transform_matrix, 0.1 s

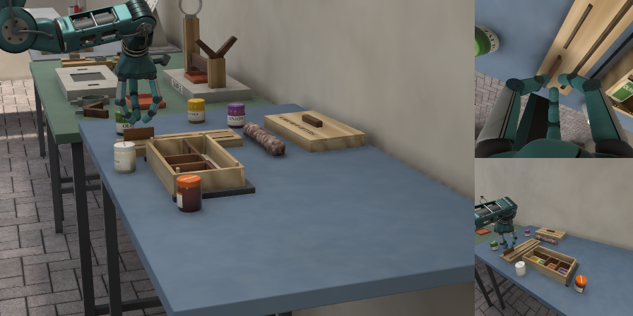R 348 47 77, 0 -1 -100, -21 -98 1, 17, tips 0 -16 153, 15 8 152, -15 9 152. Base. Camera -299 -1626 491, 46 84 -28, 88 -48 -2
matrix: 0.979 -0.206 0.000 0.348 -0.206 -0.978 -0.006 0.047 0.001 0.006 -1.000 0.077; gripper: 0.017; thumb: 0.000 -0.016 0.153; index: 0.015 0.008 0.152; middle: -0.015 0.009 0.152
base: 0.000 0.000 0.000

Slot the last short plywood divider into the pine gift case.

matrix: 0.980 -0.200 0.001 0.348 -0.200 -0.980 -0.007 0.047 0.002 0.007 -1.000 0.076; thumb: 0.000 -0.017 0.152; index: 0.015 0.009 0.152
